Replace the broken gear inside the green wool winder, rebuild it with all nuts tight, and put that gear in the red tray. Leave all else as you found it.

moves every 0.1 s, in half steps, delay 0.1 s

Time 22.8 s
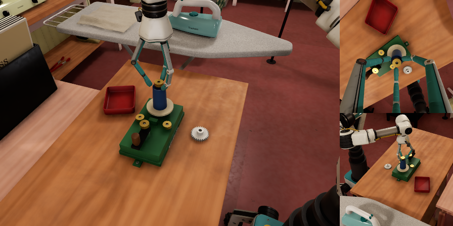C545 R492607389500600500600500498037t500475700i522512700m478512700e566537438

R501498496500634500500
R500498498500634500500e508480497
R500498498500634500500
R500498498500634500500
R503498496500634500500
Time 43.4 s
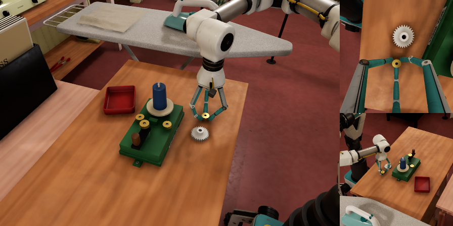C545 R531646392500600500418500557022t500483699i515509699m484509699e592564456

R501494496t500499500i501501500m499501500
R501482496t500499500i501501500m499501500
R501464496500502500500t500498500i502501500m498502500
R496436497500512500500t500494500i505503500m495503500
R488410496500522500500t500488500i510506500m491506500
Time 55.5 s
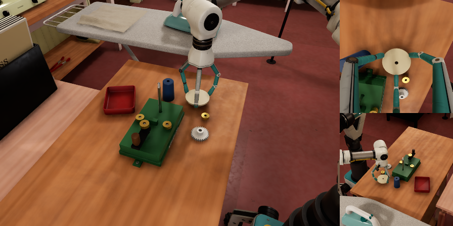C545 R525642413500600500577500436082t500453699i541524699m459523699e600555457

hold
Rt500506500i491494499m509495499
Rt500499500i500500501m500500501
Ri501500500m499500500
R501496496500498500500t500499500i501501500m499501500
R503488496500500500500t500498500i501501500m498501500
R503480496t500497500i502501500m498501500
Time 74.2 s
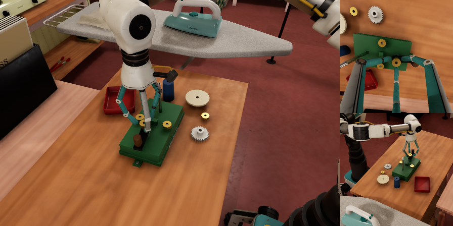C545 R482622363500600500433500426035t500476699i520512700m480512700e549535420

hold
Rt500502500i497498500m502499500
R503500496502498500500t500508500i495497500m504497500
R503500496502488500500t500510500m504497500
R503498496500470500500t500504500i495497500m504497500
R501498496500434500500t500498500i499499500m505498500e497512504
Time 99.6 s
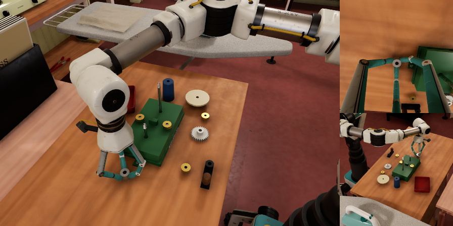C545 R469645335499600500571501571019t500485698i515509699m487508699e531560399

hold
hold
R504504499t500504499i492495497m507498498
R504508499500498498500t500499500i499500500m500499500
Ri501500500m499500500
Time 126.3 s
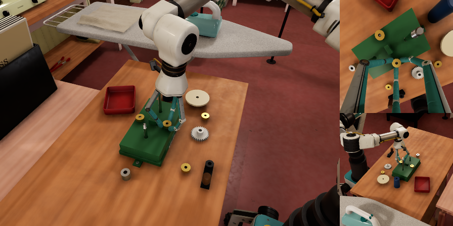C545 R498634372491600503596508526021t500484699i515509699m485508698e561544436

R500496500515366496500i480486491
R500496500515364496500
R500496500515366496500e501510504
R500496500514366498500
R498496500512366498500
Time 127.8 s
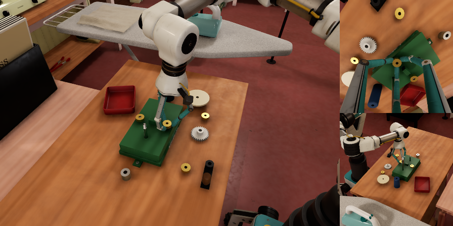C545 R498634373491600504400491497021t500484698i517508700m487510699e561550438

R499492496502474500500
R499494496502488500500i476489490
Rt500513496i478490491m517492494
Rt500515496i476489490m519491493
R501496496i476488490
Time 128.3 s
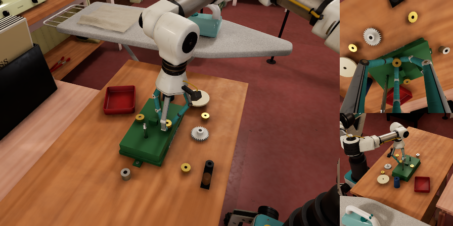C545 R498633373490599504404492474021t500484698i516509700m487509699e561549437

hold
hold
R501482496
R501470494500504500500t500514495i477489491m518492493
R510460489498514498500
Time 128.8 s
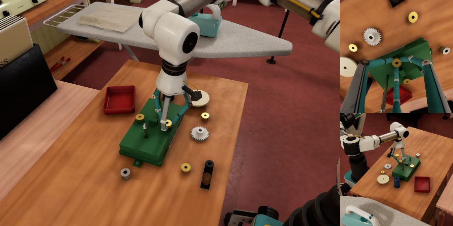C545 R498633372490599504404492474021t500484699i516509700m486509699e561549437

R521464481499524494500t501511497i480491493m515493495
R537480467497534490500t501508498i484492494m512495496
R551500457497540490500
R564526447500542488500i482491493
R568546445500544488500e478514485
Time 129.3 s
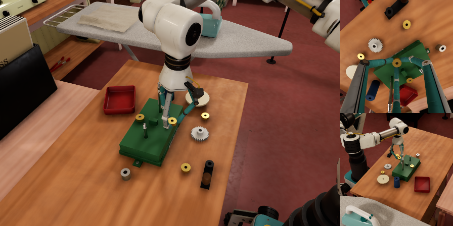C545 R503628368495600504400496491022t500484699i516510700m486509699e559546436

R564562447502542488500e474522484
R553568455502542488500e474526484
R537566469501538490500
R523558481501530492500
R512544490501520496500
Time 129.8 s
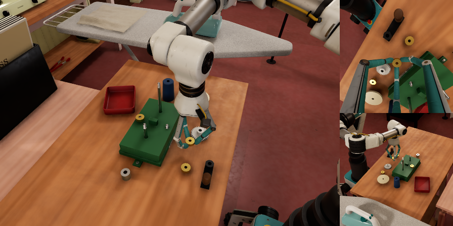C545 R516640359505600505403504522022t500484699i516510700m486509699e554550431

R505530495
R503516496
hold
Rt501507498m512494496
R500500498t501509498i481490493m515493495
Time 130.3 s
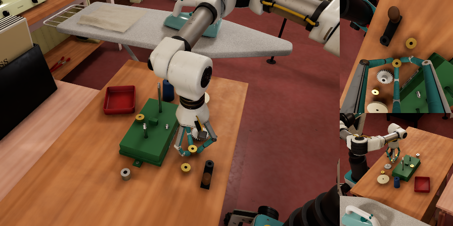C545 R517647357507600504405505530022t500484699i515510699m485509699e552553431

Rt501511497i479489492m517493494
Rt501513496i478488491m519492493
Rt500506498i489494496m510496497
Rt500499500i500500501m500500501
R500498498500498500500i501501500m499501500
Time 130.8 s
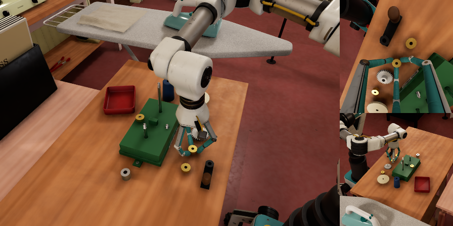C545 R517647357507600504405505530022t500484699i515510699m485509699e552553431

Rt500498500i501501500m499501500
R500488498t500498500i502501500m498501500
R500472498t500497500i502502500m498502500
R494446501t500496500i504502500m496502500
R483422508t500496500i503501500m497502500
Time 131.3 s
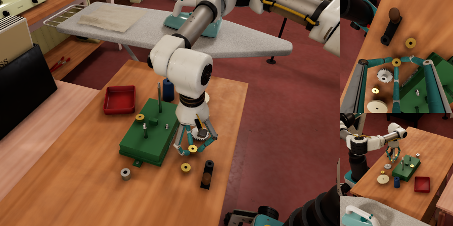C545 R517644357507600504405506530029t500480699i518512699m482510700e552553431

R463406519e516454502
R443400530
R426402540500502500500
R413412546500504500500
R402424553500514500500
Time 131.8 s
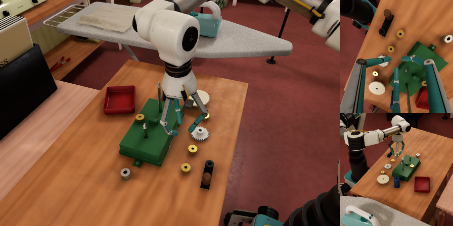C545 R507625363507600504405506530035t500476699i520512699m480512700e555544431

R397440556500528500500
R397458556500540500500
R399480554498546500500e473502474
R412508548500548500500
R426534540500548500500
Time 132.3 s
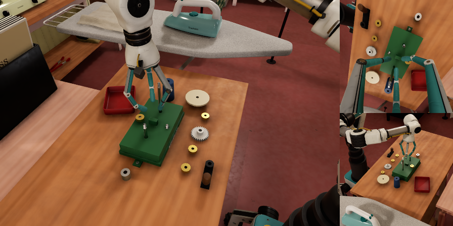C545 R485616375509600501414507551035t500476699i520512699m480512700e552542427

R445554531500548500500
R463566521500548498500
R480564511500544498500
R492552503500532500500
R498532500502542500500
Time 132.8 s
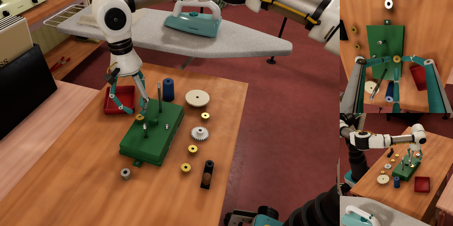C545 R475627381511599497437509577035t500476699i520512699m480512700e547549424

R500516498506568499500
R500504498510598497500
R501500496513616496500e501488496
R501498496513622496500
R503498496513624496500
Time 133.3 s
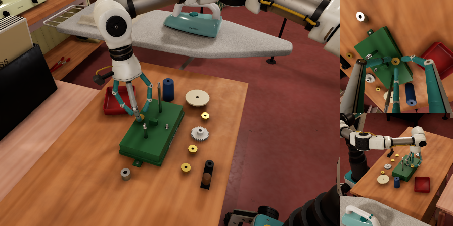C545 R475631381510599497491504599035t500476699i520512699m480512700e547550424

R500496498513624496500
R502496498513624496500e501486496
R500498498513624496500
R501498496513624496500
R502502498511610495500
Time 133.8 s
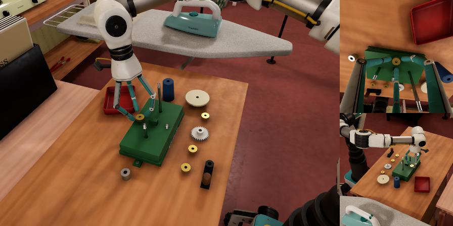C545 R475631381510599496573495569035t500476699i520512699m480512700e547546423

R502506498508584497500e499492496
R505514497506552499500
R505518495504526501500
R507518495
hold
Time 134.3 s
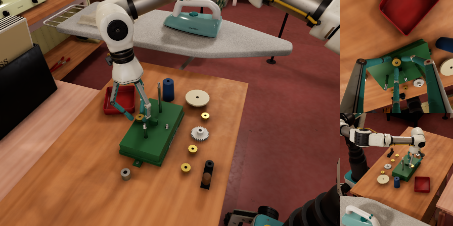C545 R476633380510599497596491526035t500476699i520512699m480512700e547544422

hold
hold
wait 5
Rt500505500i496497500m504497500
R503496496t500510500i492495500
R503496496500498500500t500505500i496498500m504498500
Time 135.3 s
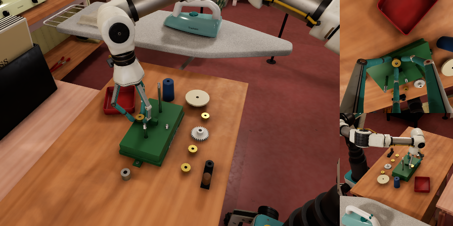C545 R476634380510599497596492526030t500479699i519511699m481510700e547545423

R501496496498494500500t500501500i496498500m505498500
R503498496498480500500t500499500i500500499m505498500
R500498498496462501500t500506498i493496498m505497498
R500498498493430503500t500515495i483490494m514492494
R500498498491402505500t500519494i479488492m518490492
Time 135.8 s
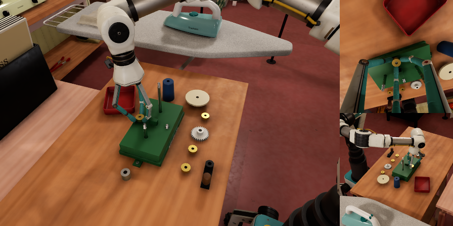C545 R476634380510599496592492539024t500482699i516509700m485508700e547545423

R502496498489382505500t500517494i481487492m519490492
R503496496487374504500t500516495m520490492e499516504
R503496496487370504500
R503496496487370504500t500518494i479487491m522489491
R502496498487370504500t500516495i482489493m520490492
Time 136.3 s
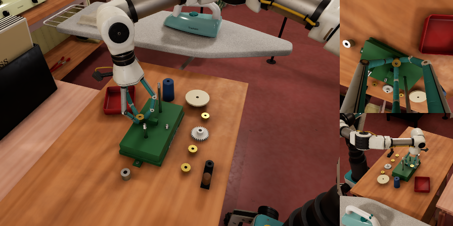C545 R476634380510599496530500595021t500483699i514508699m485508699e547548424

R502496498487370504500
R502496498487370504500
R502496498487370504500
R502496498487370504500e498516502
R502496498487370504500
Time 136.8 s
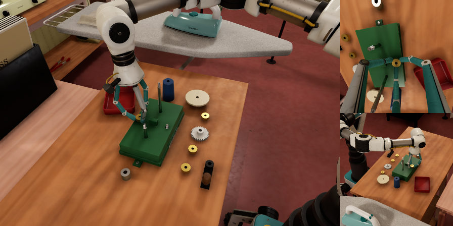C545 R476634380510599497440508580021t500483699i515508699m485508699e547552425

R502496498487370504500
R500496498487372504500m518491493
R500496498488388502500e498510500
R500496498490408503500
R500496498494442501500
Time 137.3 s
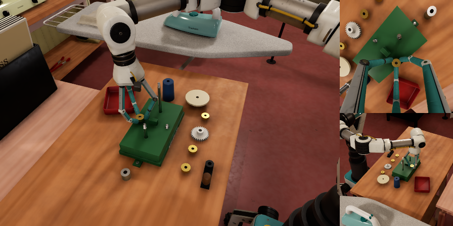C545 R476634380509599497400509502021t500483699i515508699m486508698e547555426

hold
R500496498500490500500
hold
Ri480490492m516490494
hold
Rt500509497i490495496m508495497
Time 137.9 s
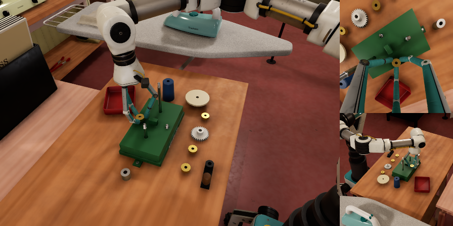C545 R476634380509600497402508483021t500483699i515507699m486508698e547555426

R502494498t500501500i500500501m501500500
R500488498500506498500t500499500i501500500m499501500
R498480498500516498500t500499500i501501500m499501500
R496480497504542499500t500498500i501501499m498501500
R496486497508580497500t500497500i502501500m498501500
R498494500513612496500t500496500i504503500m497502501
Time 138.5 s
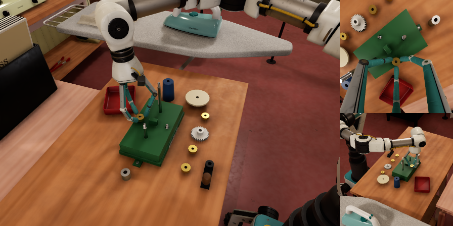C545 R476632380510599496400509497026t500480700i518509700m484510698e547554425

R500496498513630496500m497502501
R500498498513636496500i501502500m497501501e499488496
R503498496513638496500t500499500
R502498498513638494500m499501500
R502498498515638494500
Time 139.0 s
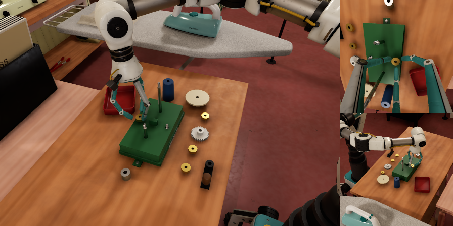C545 R475632380510599496440509579034t500476700i521511700m480511700e547551425

R500498498515638494500
R501496496515638496500e499482494
R501498496515638496500
R503496496513638496500
R502498498513638496500
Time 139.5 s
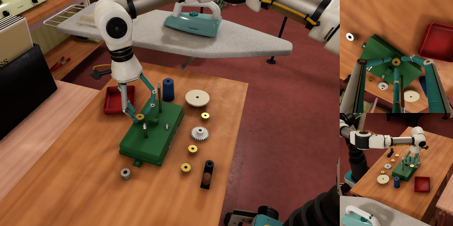C545 R475632380510599497535500594035t500476700i521511700m480512699e547548423

R500498498513638496500
R500498498515636494500e499484492
R500496498515636494500
R500498498515638494500
R502498498515638496500e501478492
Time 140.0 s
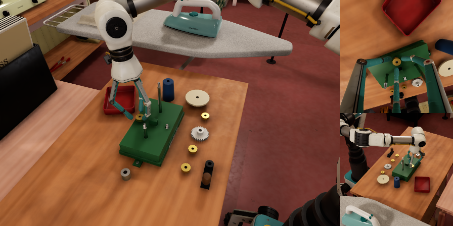C545 R475631380510599496597491521035t500476700i521511700m480512699e547544422

R502498498515638496500
R503496496513638496500
R501498496513638496500
R500498498513638496500e496476485
R501498496513638494500
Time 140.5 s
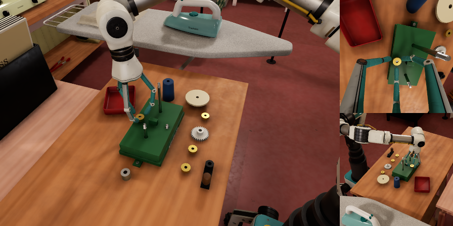C545 R475632380509599496569491428035t500476700i521511700m480512699e548539421

R500496498515638494500
R502498498515636494500e497498493
R500498498515636496500
R502498498513638496500
R502498498513638496500
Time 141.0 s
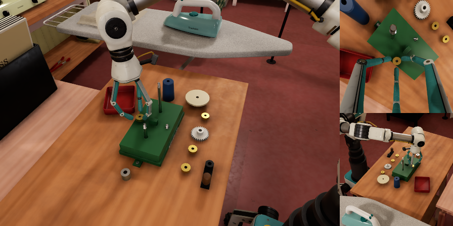C545 R475632381510599497476499403035t500476700i521511700m480512699e547535418

R503500496511622495500
R503504496508590497500
R503508496507558497500
R505512497504530499500
R505512495
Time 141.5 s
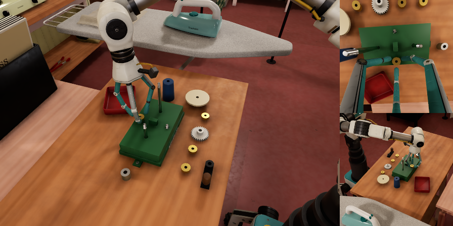C545 R476633380510599497418506443035t500476700i521511700m480512699e547532416

R505508497500504500500
hold
hold
hold
R501498496t500504500i497499500m502498500
R501498496500498500500t500506500i495498500m504497500
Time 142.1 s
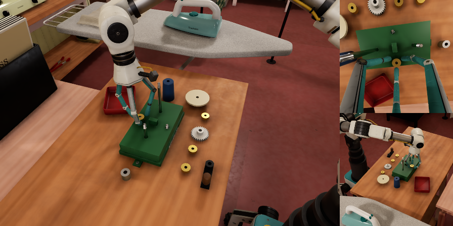C545 R476634380510599496416506445035t500476700i521511700m480512699e547532416

R501498496500488500500t500506500i495497500
R500498498498472502500t500506500i495497500m504498500
R500498498493436503500t500501500i496497500m501500500
R500498498489402505500t500507497i492495497m508496497
R500498498489378505500t500513495i486491494m516491494
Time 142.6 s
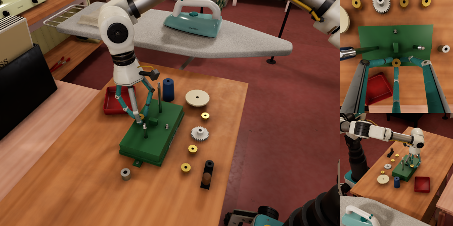C545 R476634380510599496426505433025t500482700i515509700m483510700e547533417

R500498498487368504500m514492495
R500496498487366506500i487490494
R500496498487366506500e498524512
R500496498487366506500
R500496498487364504500t500512496i486489494m513491495
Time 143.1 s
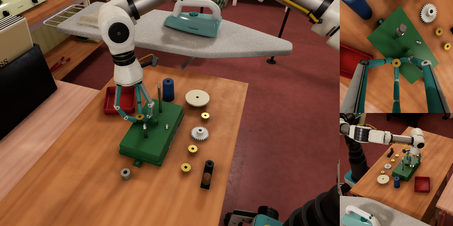C545 R476634380510599496509495400022t500483699i514510700m485509699e548539421

R501496496487364504500t500511497i487489494m512491495
R501496496487364504500t500513496i485488493m515490494
R501496496487366506500t500511497i487488494m513491495
R501496496487366506500
R501496496485366504500i486488494m514490495e499522506
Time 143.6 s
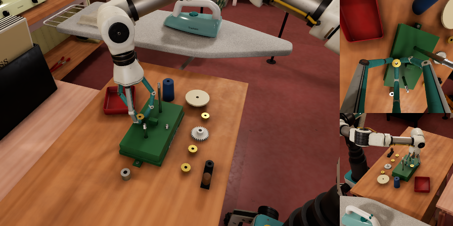C545 R476634380510599497588490453021t500484699i514510699m485509699e547544422

R501496496485364504500t500513496i484486493m516489493
R501496496487364504500t500512497i487488494m514490494
R503496496487364506500t500511497i487487494
R503498496487364504500t500513496i485486493m516489493
R501498496485366504500t500512496i487488494m514490494
